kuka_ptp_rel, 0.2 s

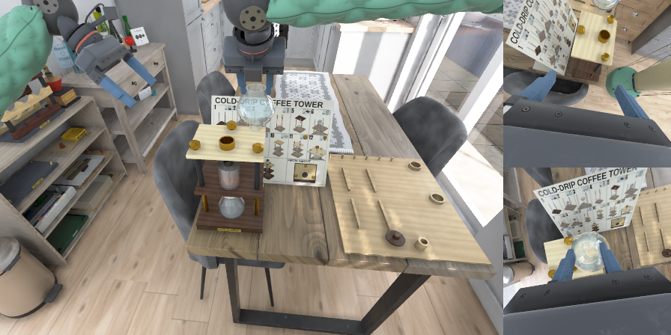R joints 117 37 -98 124 82 -88 96, 676 -67 415, 49 -9 -86, -18 -98 1, 45. L joints 65 46 -40 105 110 -96 -42, 735 202 396, -11 -64 -76, -99 17 0, 110. Torso joints 640. Base. Camera 148 -6 647, 75 -7 -66, -9 -100 0

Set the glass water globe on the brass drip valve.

R: PTP_REL {A1 0.25, A2 -4.88, A3 0.87, A4 -1.15, A5 1.18, A6 -0.84, A7 3.58}
R: GRIP(35.6)
L: PTP_REL {A1 0.04, A2 -0.03, A3 -0.01, A4 0.01, A5 0.00, A6 -0.01, A7 0.05}
